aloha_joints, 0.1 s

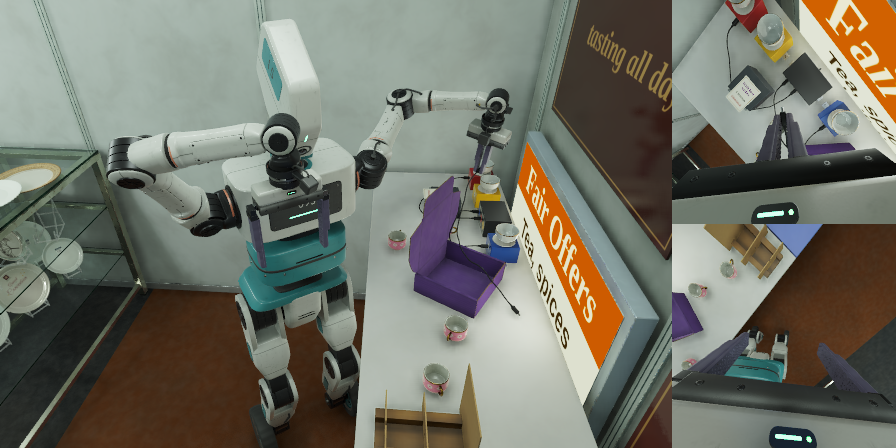R joints 151 27 -111 93 -37 99 -120, 353 -119 439, 0 0 -100, 0 -100 0, 128. L joints 67 136 -66 91 -82 102 -107, 33 691 266, -17 6 -98, 90 42 -13, 10. Torso joints 397. Base. Camera 1078 -369 1030, -74 36 -57, 45 89 -3
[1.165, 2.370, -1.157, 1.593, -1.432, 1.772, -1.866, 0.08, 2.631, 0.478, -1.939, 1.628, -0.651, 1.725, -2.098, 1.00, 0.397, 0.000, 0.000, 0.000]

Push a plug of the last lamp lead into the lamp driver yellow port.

[1.190, 2.322, -1.224, 1.575, -1.467, 1.699, -1.990, 0.00, 2.631, 0.478, -1.939, 1.628, -0.652, 1.725, -2.098, 1.00, 0.397, 0.000, 0.000, 0.000]
